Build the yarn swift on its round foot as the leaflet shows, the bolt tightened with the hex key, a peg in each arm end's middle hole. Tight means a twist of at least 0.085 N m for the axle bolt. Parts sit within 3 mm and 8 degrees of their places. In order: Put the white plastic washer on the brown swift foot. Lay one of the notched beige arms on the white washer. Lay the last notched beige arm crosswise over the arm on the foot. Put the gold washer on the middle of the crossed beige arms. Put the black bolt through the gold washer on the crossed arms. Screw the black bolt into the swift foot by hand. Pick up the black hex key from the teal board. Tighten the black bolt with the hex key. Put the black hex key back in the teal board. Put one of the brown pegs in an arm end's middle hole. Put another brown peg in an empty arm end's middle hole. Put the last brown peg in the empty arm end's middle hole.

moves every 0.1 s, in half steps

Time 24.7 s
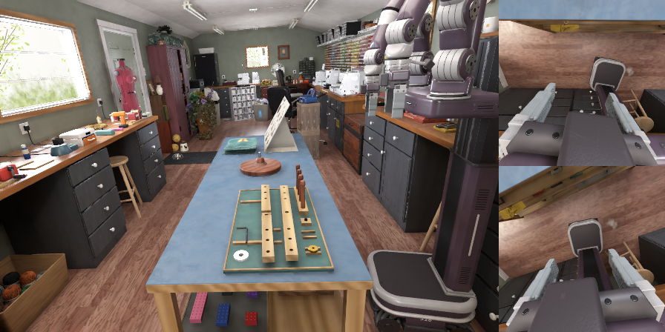C520 R628567562500600500522501597094e662452580 L609551469500600500522500597094e651444493

R502498501 L503498503
B501502500
B503507501
R502500501 B505514503
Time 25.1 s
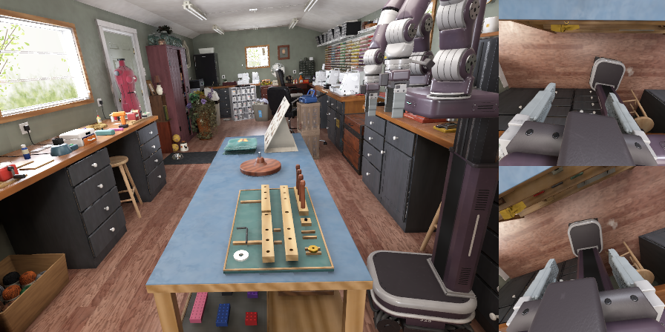C520 R627567560499600499522501597094e661452579 L609551469500600500522500598094e650444492

B508521504
B511528505
B514535506
B516542507
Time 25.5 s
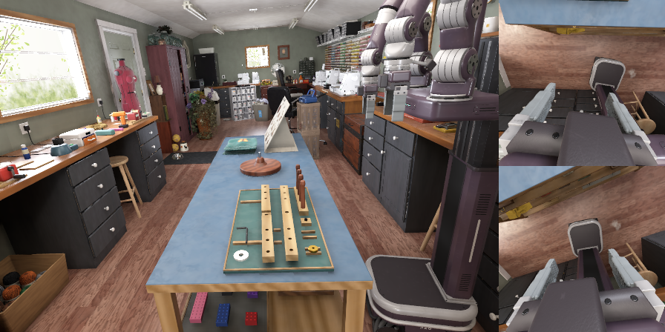C520 R620567548499600499521501598094e654452569 L603551456500600500521500598094e645444482

B519548509
B521552510
B522557510
B523561511
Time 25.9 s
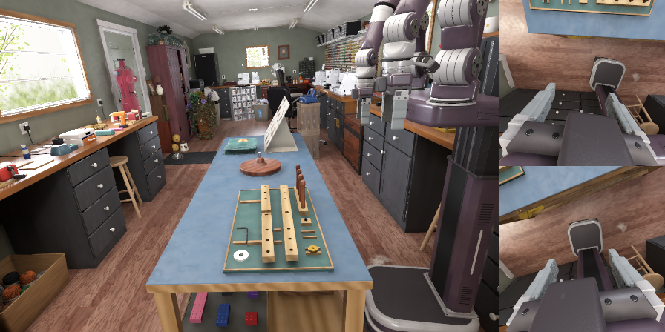C520 R606567526500600499518501598094e641452549 L592551433500600500518500598094e634444462

B525565512
B526567512
B526568512
L502498501 B527570512
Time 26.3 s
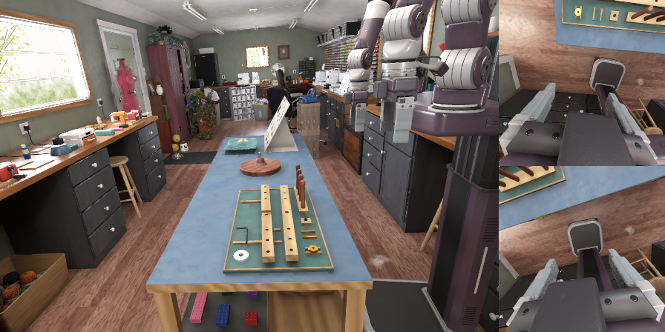C520 R590567497500600500514501599094e624452522 L579551404500600500514500599094e620444435

B527570512
B527569512
B527569513
B525566512
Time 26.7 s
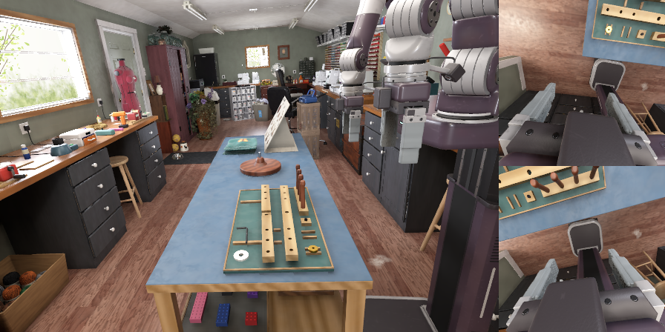C520 R575567467500600500511500599094e608452493 L567551374500600500511500599094e607444406

B524563511
B523559511
B522556510
B520551509
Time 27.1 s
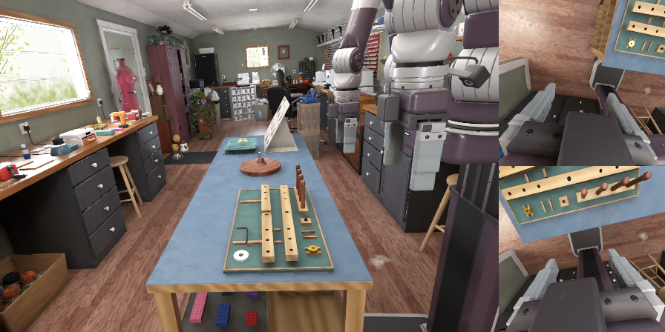C520 R563567442500600500508500600094e595452468 L558551348500600500508500600094e597444381

B518546508
B515540507
B513533506
B510526505
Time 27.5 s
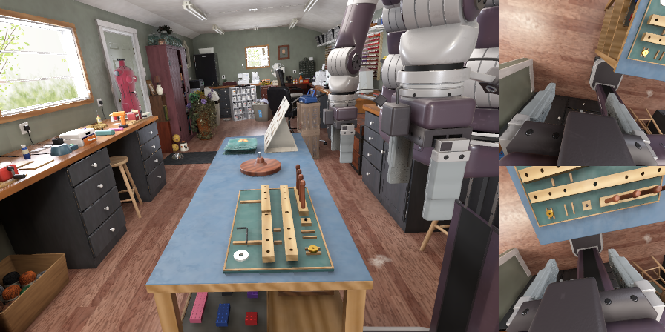C520 R555567425500600500506500600094e586452451 L552551331500600500506500600094e590444364

B508519504
B505512502
hold
hold
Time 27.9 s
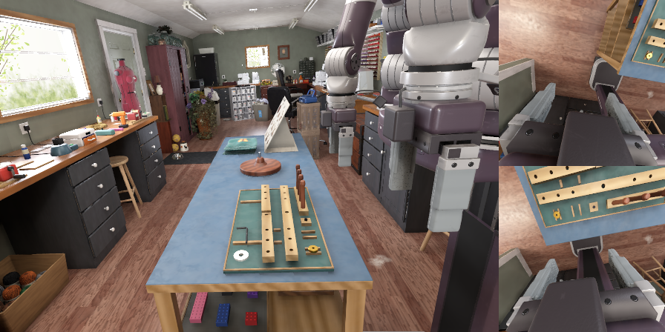C520 R553567421500600500505500600094e583452445 L551551327500600500505500600094e588444358

hold
hold
hold
hold
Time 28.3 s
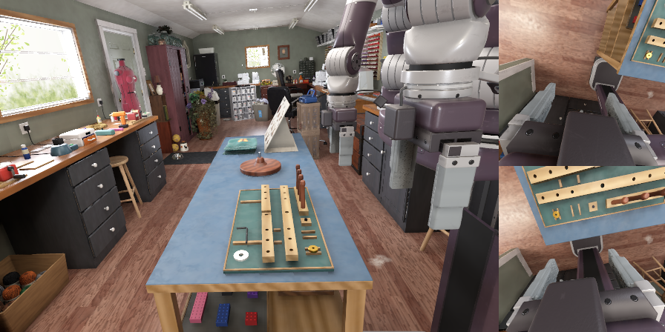C520 R554567421500600500505500600094e583452445 L551551327500600500505500600094e588444358

R479492485499496502462
R455484473496490505500
R423482461495486506500
R397486455494482510500
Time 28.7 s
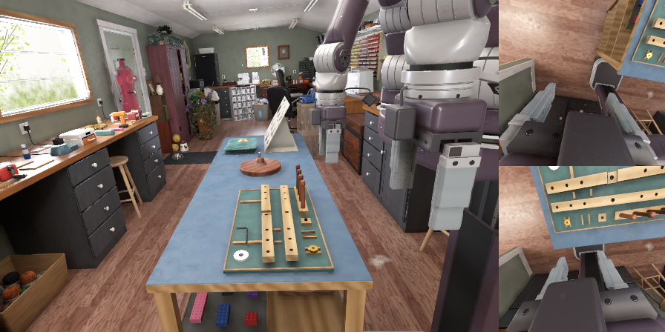C520 R542564414497600497498503600056e580453443 L551551327500600500505500600094e588444358

R380498457495480512500
R375514463494478513500
R383542472496478515500
R393568478494478516500
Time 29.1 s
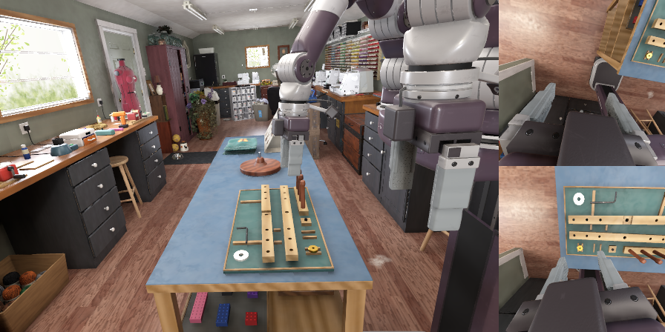C520 R517570406489599493482505598056e567463439 L551551327500600500505500600094e588444358

R406588484496478517500
R417598488497478516500
R422606490497478516500
R425608490497480516500
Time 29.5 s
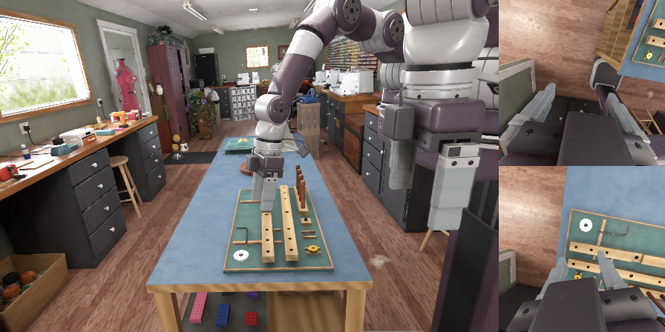C520 R499591403482598489466504594056e553482434 L551551327500600500505500600094e588444358

R427606491499480517500
R431600492499482517500
R447580495498486514500
R463556498499490510500
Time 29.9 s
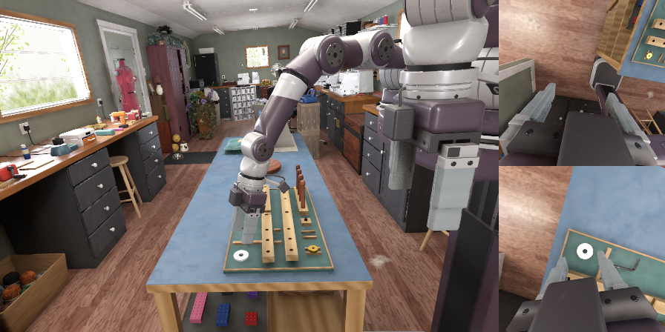C520 R486610401475596487455501589056e545505432 L551551327500600500505500600094e588444358

R482528500499494507500
hold
R502498501
hold
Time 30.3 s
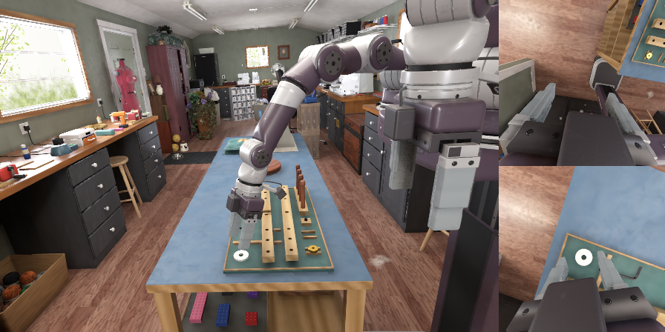C520 R484612401473595486454500589056e544509433 L551551327500600500505500600094e588444358

hold
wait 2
R503496503
hold
hold
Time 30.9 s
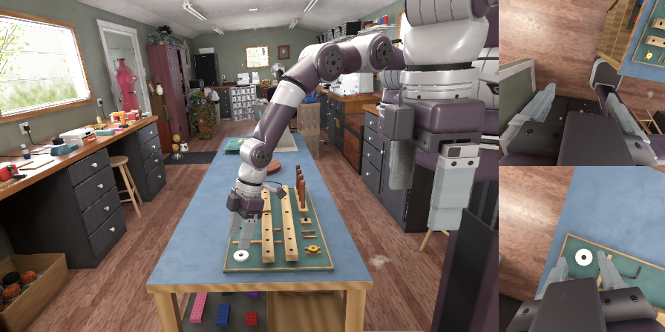C520 R484612401473595486454500589056e544509433 L551551327500600500505500600094e588444358

hold
R499524502
R494548501499500502500
R497554500
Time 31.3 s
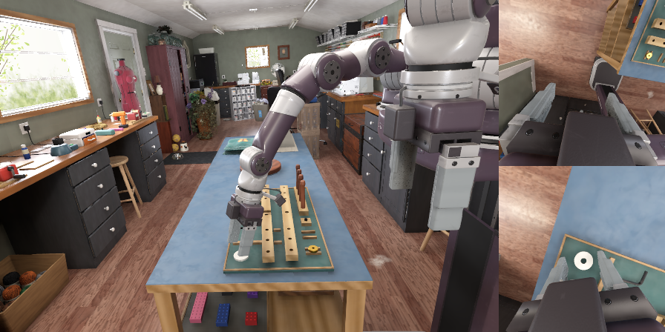C520 R483618401473595486454500589056e543514432 L551551327500600500505500600094e588444358

R500542503
R503524503
hold
hold
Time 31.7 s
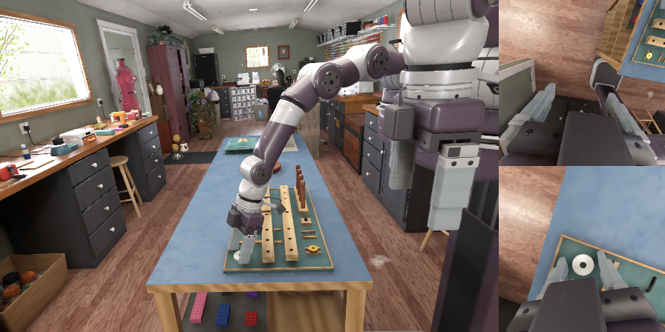C520 R483623401472595485454500589056e543519432 L551551327500600500505500600094e588444358

hold
R502498501500500500460
R502498501500500500460
R502498501500500500460
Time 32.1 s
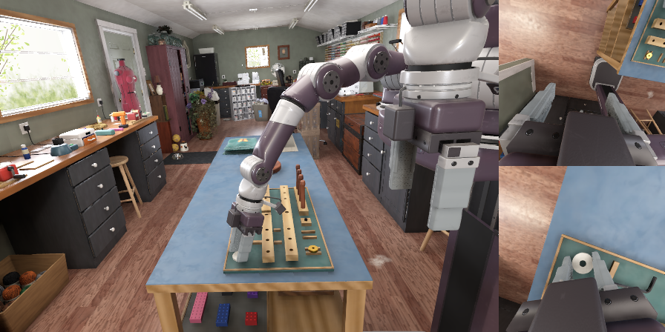C520 R483623401472595486454500589038e543519432 L551551327500600500505500600094e588444358

R503500503500500500490
R503500503500500500490
R503500503500500500490
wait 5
R502472504
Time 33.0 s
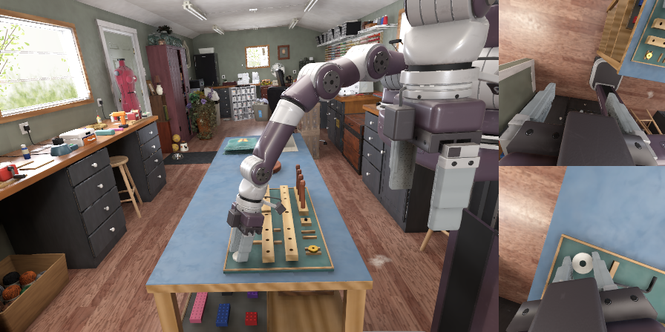C520 R483623401473595486454500589038e543519432 L551551327500600500505500600094e588444358

R503444513500502500500
R505420541498512499500
R511416574498524499500
R512416598498534499500
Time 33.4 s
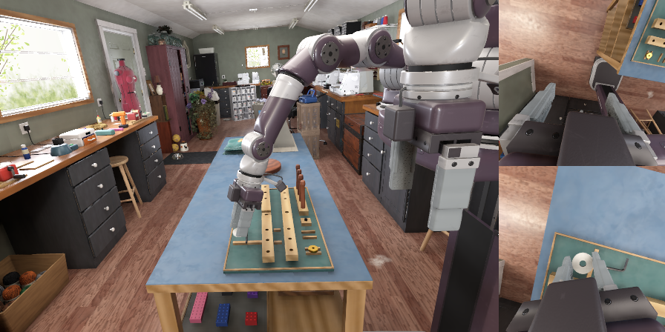C520 R484607411471595487464501593038e543504437 L551551327500600500505500600094e588444358

R513420610500538497500
R515428617500538497500
R515438622500538497500
R516450628501540498500
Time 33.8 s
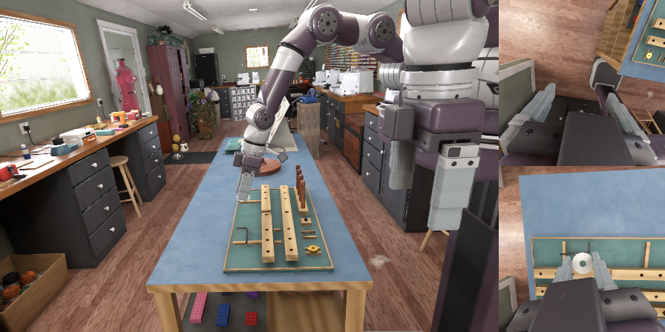C520 R487593435469595494490503599038e546486449 L551551327500600500505500600094e588444358

R516460631501540498500
R516474633501540498500
R518484638501540498500
R518492638503540500500
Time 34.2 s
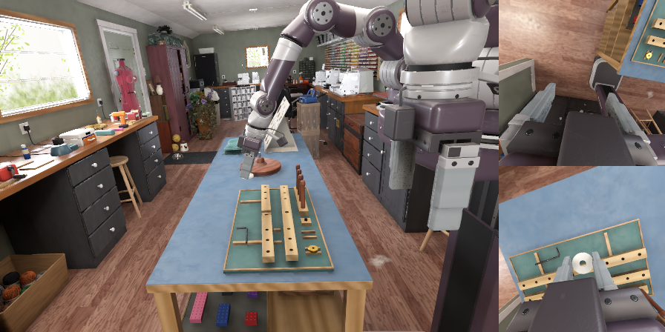C520 R490589462470595503519503598038e548479462 L551551327500600500505500600094e588444358

R519498639504540498500
R518500638504538498500
R518502638503538500500
R518504638503540500500
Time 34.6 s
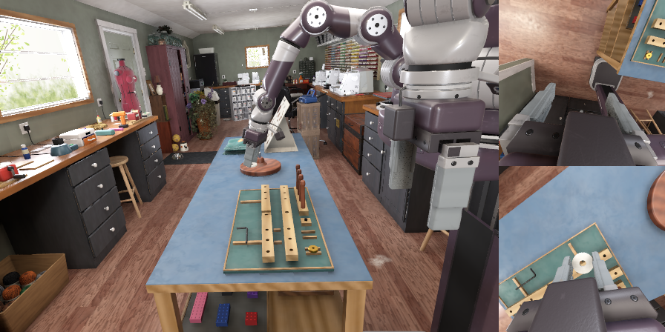C520 R493590490472595512545502590038e550479476 L551551327500600500505500600094e588444358

R519506636503540500500
R519508633504538498500
R518510628504536498500
R515506604503528500500
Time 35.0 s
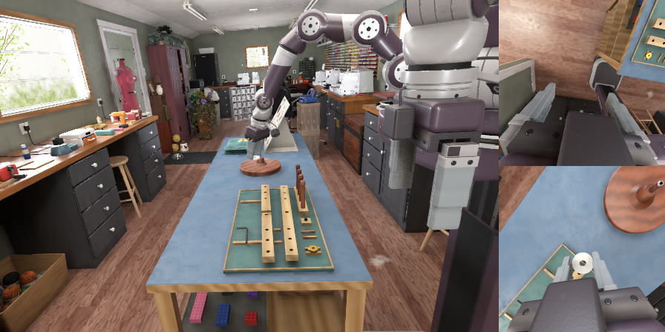C520 R497592517478596519566500575038e550483490 L551551327500600500505500600094e588444358

R512504573502520501500
R506500539502512501500
R503498515
hold
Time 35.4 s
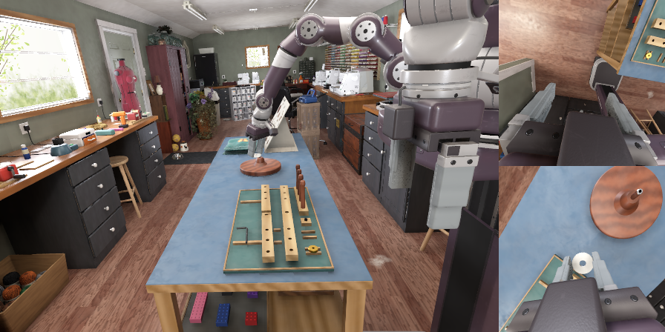C520 R497593524479595521571500570038e551485494 L551551327500600500505500600094e588444358

hold
hold
hold
B500497500
B499486500
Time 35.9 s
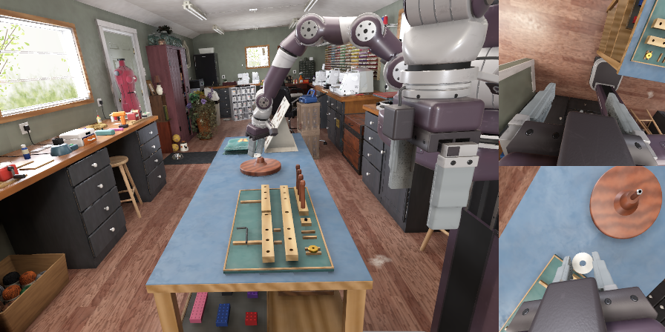C520 R497592524479595522571500570038e551485495 L551551328500600500505500600094e588444358

B499471501
R504502508500500500500 B498457501
B497447501
B497440500
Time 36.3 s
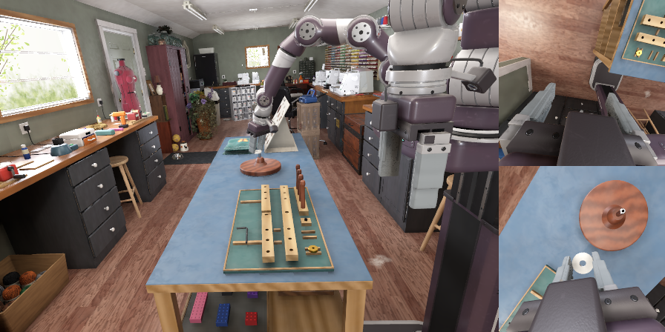C520 R499593539479595522571499570038e552485511 L553551343500600500505500600094e590444374

B497439501
B498443501
B498451501
B498463500
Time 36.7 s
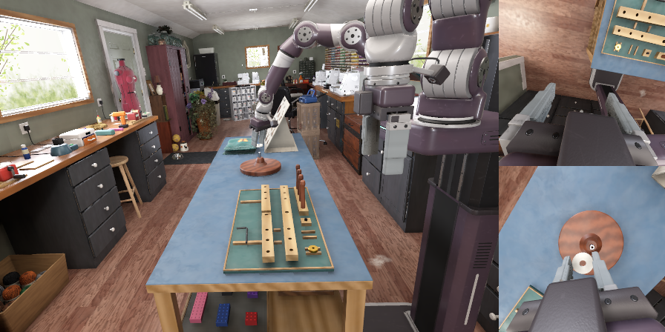C520 R501593564479595521571500571038e554485534 L555551368500600499505501600094e592444397

B499477500
hold
hold
hold
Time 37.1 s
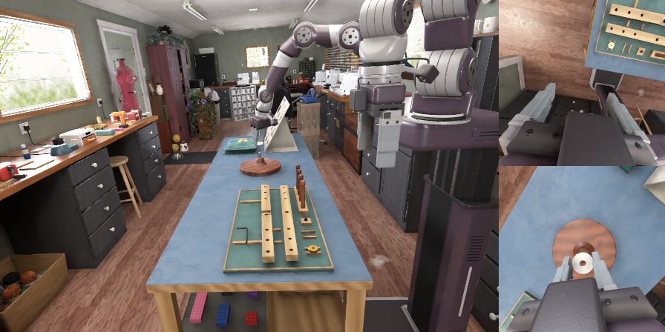C520 R501593569479595522571500570038e555485539 L556551373500600500505500600094e592444403

hold
hold
hold
hold
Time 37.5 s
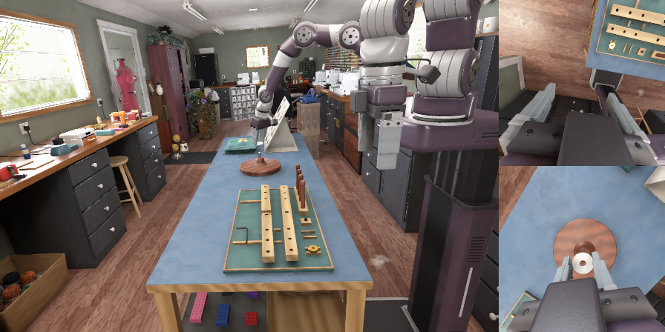C520 R501593569479595522571500570038e555485539 L556551373500600500505500600094e593444403

hold
hold
R501516498
R503536503500500503500
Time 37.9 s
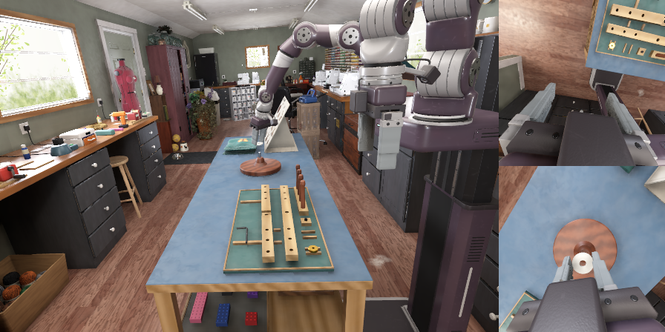C520 R501594568479595522571499570038e555486539 L556551372500600500505500600094e593444403

R503542503499500504500
R503536503
R502520501
hold
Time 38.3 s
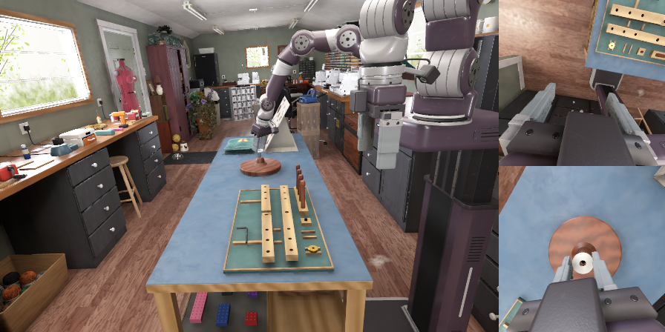C520 R501602569477595521571501570038e553491541 L556551373500600500505500600094e593444403

hold
hold
R503498500
hold
R503502500
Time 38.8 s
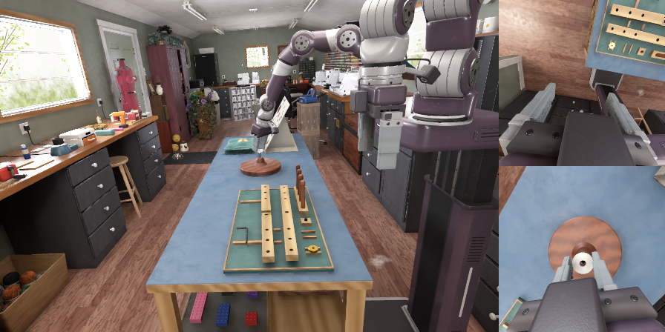C520 R502601569477595521571501570038e553491541 L556551372500600500505500600094e593444403

R502506501
R502508501
R502510501
R502514501
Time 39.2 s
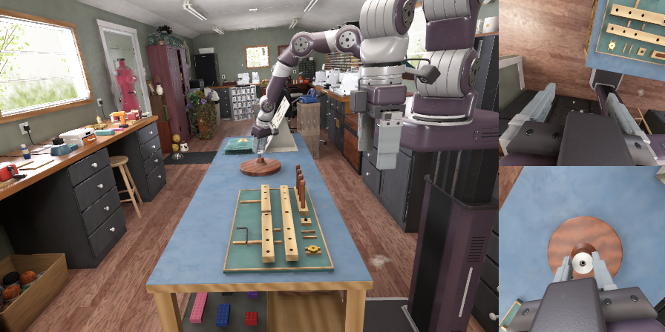C520 R502603569477595522571501570038e553493541 L556551372500600500505500600094e593444403

R503522500
R503524500
R503524500
R502518501
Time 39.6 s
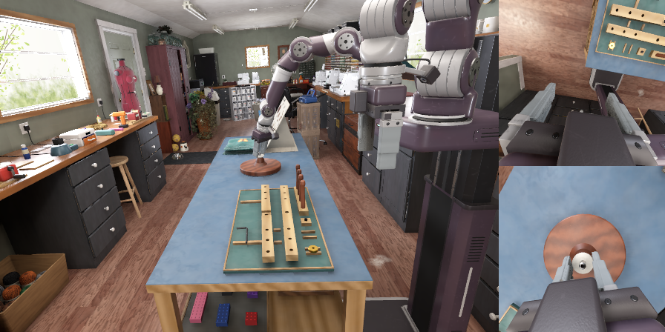C520 R502608569477595521571501570038e552497542 L556551372500600500505500600094e593444403

hold
hold
hold
R503500500500500500514
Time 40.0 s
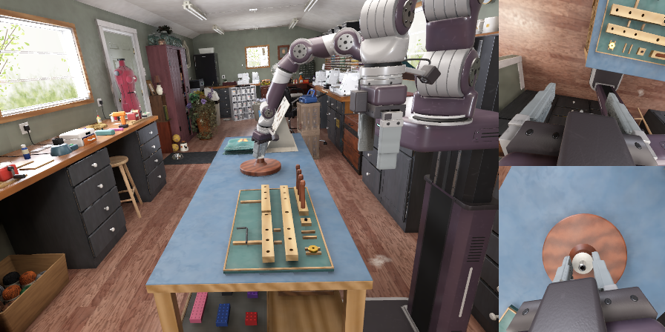C520 R501609569477595521571501570038e552498542 L556551372500600500505500600094e593444403

hold
hold
hold
R501494498
R501472498
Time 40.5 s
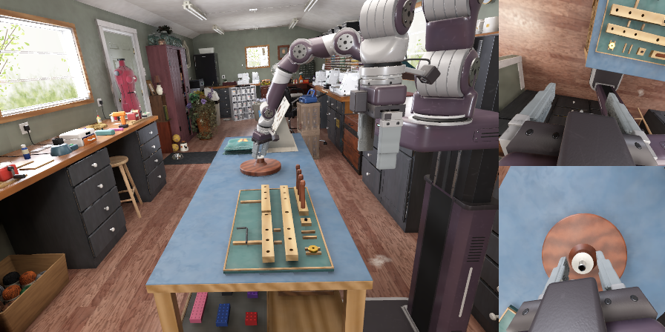C520 R502609569477595521571501570052e552498542 L556551372500600500505500600094e593444403

R501448493500496500500
R501440462501478496500
R501450420502460491500
R501464389503444487500
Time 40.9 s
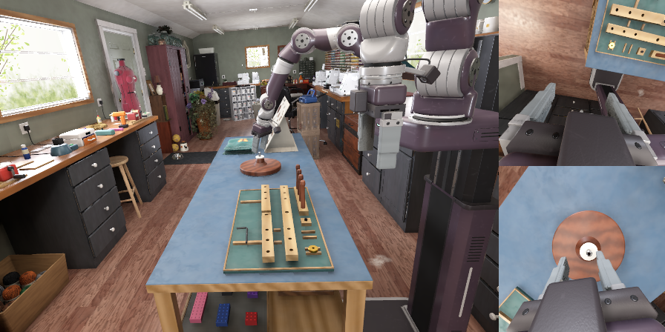C520 R502599562477595519560499580052e553488537 L556551373500600500505500600094e593444403

R503478372502434486500
R504488365502430486500
R504492365502430486500
R505494366502428486500
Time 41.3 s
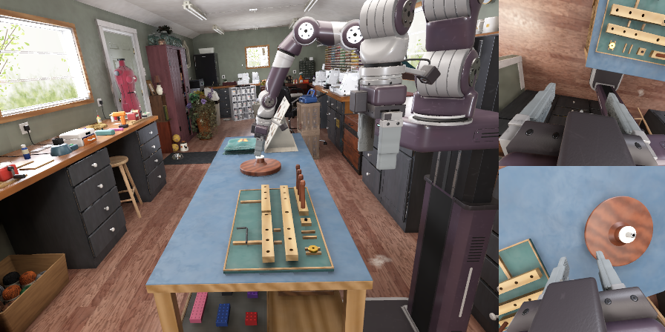C520 R502596535479597511516492598052e552482523 L556551372500600500505500600094e593444403

R504494368503428487500
R505496366502430488500
R507500367500430487500
R505504369500428487500
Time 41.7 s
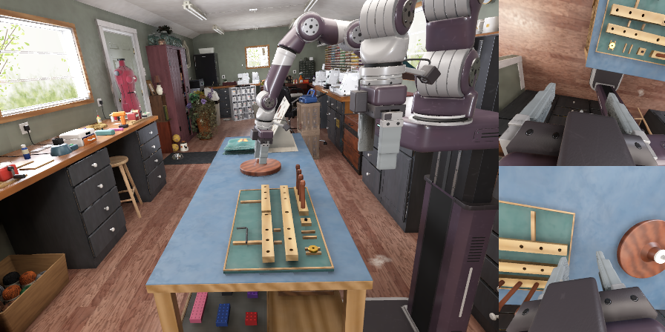C520 R502595507484599505466490593052e550482508 L556551372500600500505500600094e593444403

R505508369502428488500
R504514370501428490500
R504520370501428490500
R504528370501428490500
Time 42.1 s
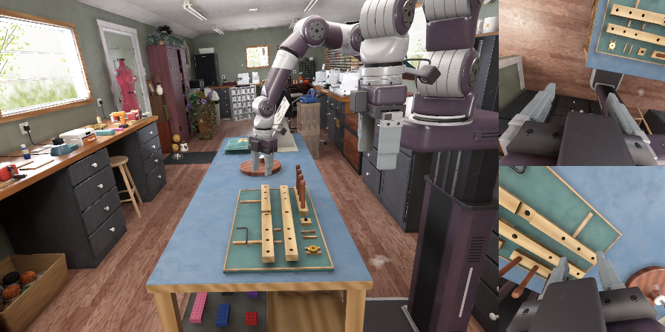C520 R503598480491600501424493564052e550487493 L556551372500600500505500600094e593444403

R505534376501430490500
R505540382501430490500
R504540389501434493500
R505534410499446494500
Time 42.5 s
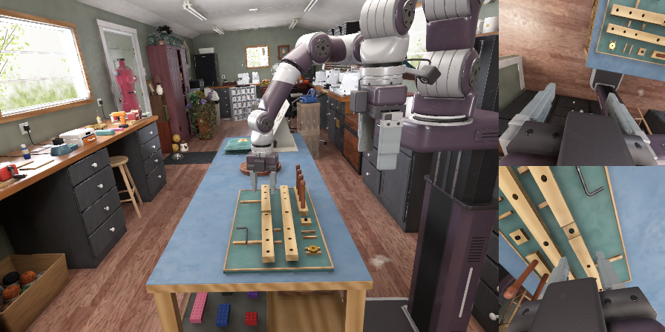C520 R504606455498600501402498520052e549501479 L556551372500600500505500600094e593444403

R504524436498462496500
R503512466498480499500
hold
hold
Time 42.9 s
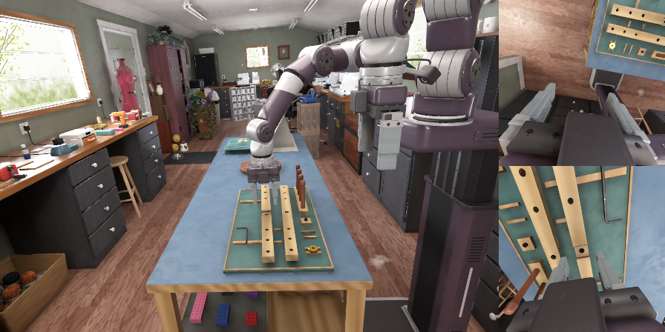C520 R504610446500600501400500503052e550508474 L556551372500600500505500600094e593444403

hold
R503514503497498500496
R503532503
R503546505
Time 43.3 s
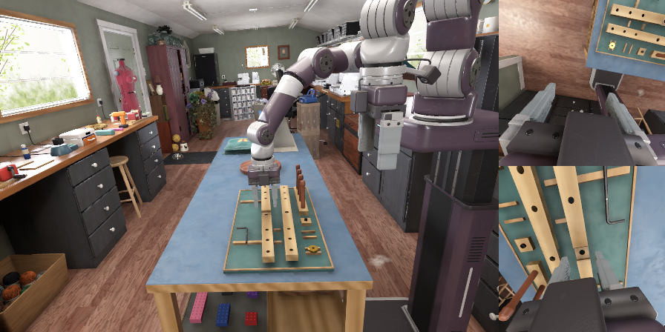C520 R504613446500600500400500502048e549510474 L556551372500600500505500600094e593444403

R502546504
R503538503
R502526501
R502512501499500502500
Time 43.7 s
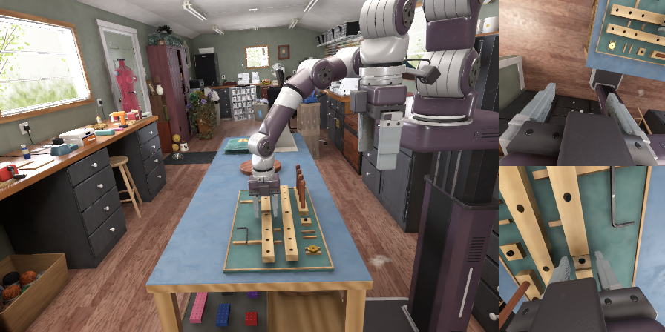C520 R504621447500600500400500502048e549518474 L556551372500600500505500600094e593444403

hold
hold
hold
hold
R502498501500500500460
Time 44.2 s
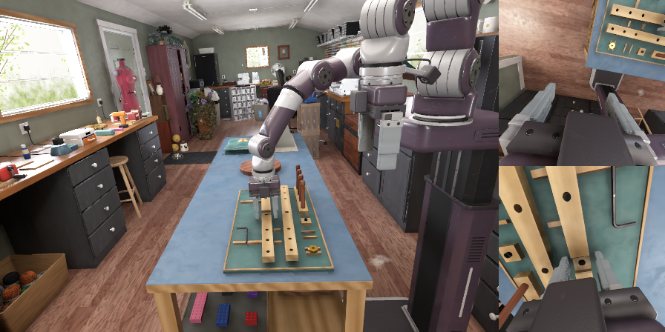C520 R504622447500600499400500502048e549518474 L556551372500600500505500600094e593444403

R502498501500500500460
R503498503500500500460
R503498503499500502490
R502498501499500502490
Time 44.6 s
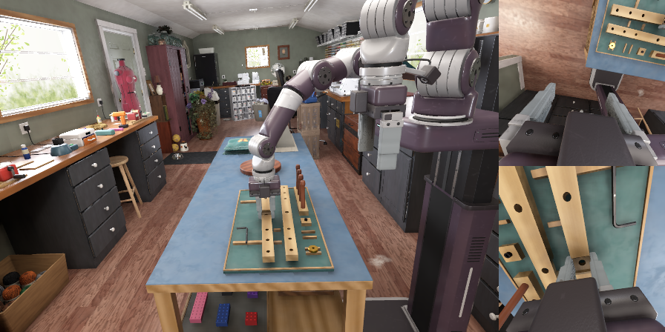C520 R504622447500600499400500502030e549518474 L556551372500600500505500600094e593444403

R502498501500500500490
hold
hold
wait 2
R502470507
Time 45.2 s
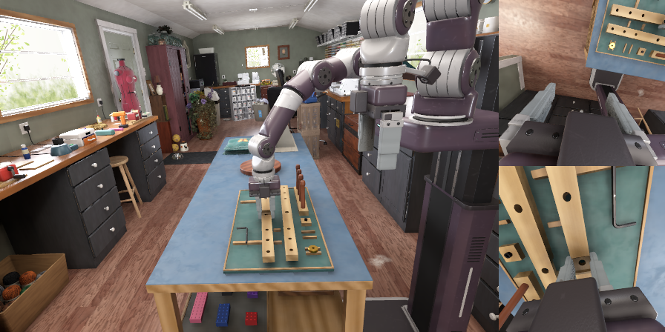C520 R504622447500600499400500502030e549518474 L556551372500600500505500600094e593444403

R503442515
R504424545
R510426579
R512430601
